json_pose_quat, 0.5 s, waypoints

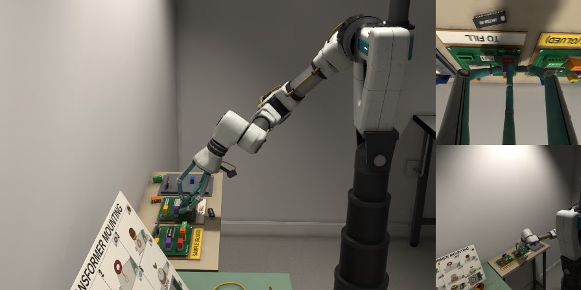R 562 -21 848, 53 2 -84, 39 88 27, 37, tips 0 -25 200, 21 12 200, 23 -10 182. Base. Camera 401 1415 1537, 3 -94 -33, -100 -3 0
{"arm": {"position": [0.562, -0.021, 0.848], "rotation": [0.267, 0.233, 0.932, 0.078], "gripper": 0.037, "thumb": [0.000, -0.025, 0.200], "index": [0.021, 0.012, 0.200], "middle": [0.023, -0.010, 0.182]}, "base": [0.000, 0.000, 0.000]}

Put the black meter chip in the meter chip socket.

{"arm": {"position": [0.562, -0.022, 0.868], "rotation": [0.272, 0.233, 0.930, 0.078], "gripper": 0.032, "thumb": [0.000, -0.025, 0.199], "index": [0.021, 0.013, 0.200], "middle": [0.016, -0.009, 0.181]}}
